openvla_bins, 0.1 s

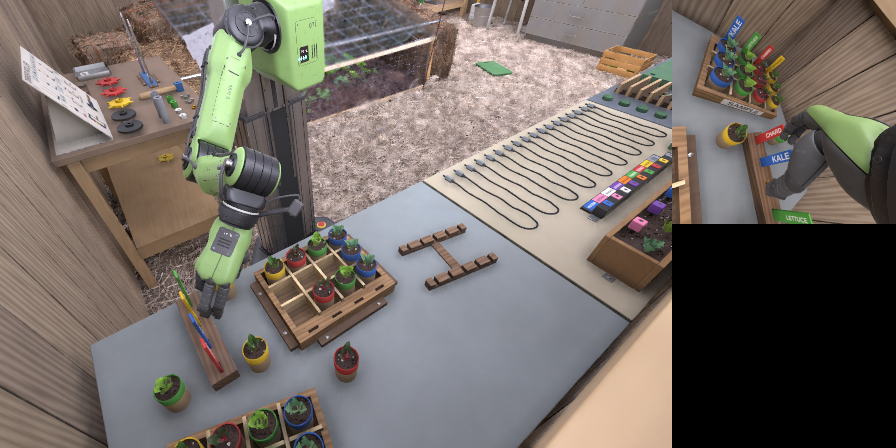R -197 120 605, -28 65 70, -24 66 -71, 68, tips 15 5 125, 24 88 126, 7 88 125, -10 40 66. Base. Camera 1485, -2 -72 -69

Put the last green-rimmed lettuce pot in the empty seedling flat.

115 139 117 121 152 136 181 128 128 128 128 128 128 128 128 128 128 128 128 128 128 128
